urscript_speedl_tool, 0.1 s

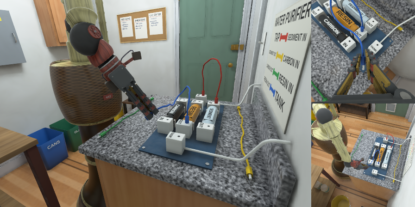R -34 214 492, 53 84 15, 37 -7 -93, 14. Base. Camera 357, -2 36 93, 100 6 0

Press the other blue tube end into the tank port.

speedl(in_tool([0.069, 0.082, 0.004, 0.25, 1.18, -0.14]), a=5)
rq_move(255)
set_base([0.000, 0.000, 0.00])
